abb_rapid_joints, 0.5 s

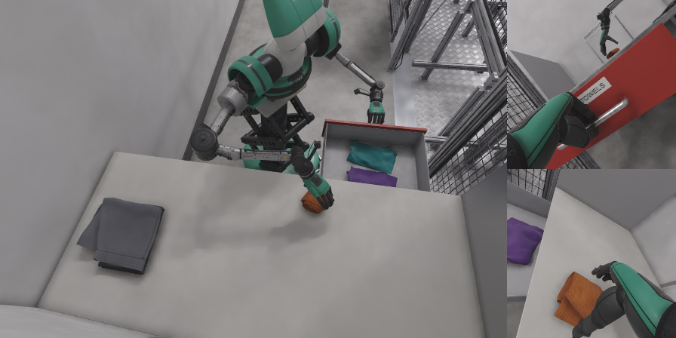R joints 75 78 -77 122 56 -58 47, 488 -271 902, -1 0 -100, 100 10 -1, 96, tips 15 -12 123, 21 105 124, 4 106 125, -13 106 122, -28 104 102. L joints -14 38 7 88 125 -60 -105, 394 281 722, 37 -52 -77, -44 63 -64, 0, tips 15 -39 124, 21 -52 125, 4 -50 125, -14 -54 122, -29 -54 110. Torso joints 239. Base. Camera 709 -722 1950, -40 29 -87, 68 72 -8
T_ROB_R: MoveAbsJ [75.3,78.3,-76.8,122.4,55.8,-57.6,46.9], vmax, fine, tool0;
T_ROB_R: g_MoveTo 96.0;
T_ROB_R: Set_thumb [14.8,-12.3,122.9];
T_ROB_R: Set_index [21.0,105.3,124.4];
T_ROB_R: Set_middle [4.2,106.3,125.5];
T_ROB_R: Set_ring [-12.9,106.5,121.5];
T_ROB_R: Set_little [-28.1,104.2,102.3];
T_ROB_L: MoveAbsJ [-14.1,37.8,6.6,88.1,125.4,-59.5,-104.7], vmax, fine, tool0;
T_ROB_L: g_MoveTo 0.0;
T_ROB_L: Set_thumb [15.1,-39.2,123.6];
T_ROB_L: Set_index [21.3,-52.1,124.9];
T_ROB_L: Set_middle [4.1,-50.2,124.9];
T_ROB_L: Set_ring [-13.9,-53.6,121.7];
T_ROB_L: Set_little [-29.1,-53.9,109.6];
Set_torso [238.7];
Set_base [0.0,0.0,0.0];

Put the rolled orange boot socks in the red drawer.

T_ROB_R: MoveAbsJ [73.6,77.3,-80.3,121.0,51.0,-54.2,50.0], vmax, fine, tool0;
T_ROB_R: Set_thumb [14.7,-12.5,123.3];
T_ROB_R: Set_index [21.0,105.4,124.3];
T_ROB_R: Set_middle [4.3,106.5,125.4];
T_ROB_R: Set_ring [-12.8,106.6,121.5];
T_ROB_R: Set_little [-28.0,104.5,102.4];
T_ROB_L: MoveAbsJ [-14.3,38.0,6.9,88.3,125.9,-59.2,-103.5], vmax, fine, tool0;
T_ROB_L: g_MoveTo 0.1;
T_ROB_L: Set_thumb [16.7,-73.5,105.5];
T_ROB_L: Set_index [20.4,-41.7,120.7];
T_ROB_L: Set_middle [4.3,-48.5,123.6];
T_ROB_L: Set_ring [-13.5,-52.0,121.0];
T_ROB_L: Set_little [-27.1,-46.2,106.6];
Set_base [0.0,0.1,0.0];
